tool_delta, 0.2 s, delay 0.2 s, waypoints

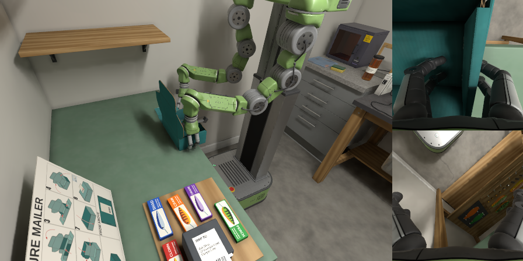R -50 795 1183, 0 96 -28, -18 -27 -94, 126, tips 19 -101 127, 18 102 128, -18 102 128, -18 -102 129. L -4 714 770, -3 100 2, 44 3 -90, 44, tips 19 30 147, 18 -30 146, -18 -31 146, -18 30 147. Base. Camera 1550, 3 64 77, 100 -4 0

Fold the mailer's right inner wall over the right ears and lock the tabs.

R494525455499499500500t500501501i500499500m500499501r500502501 L506503518496502500503t500500500i500497503m500501502r500499500 B500500500
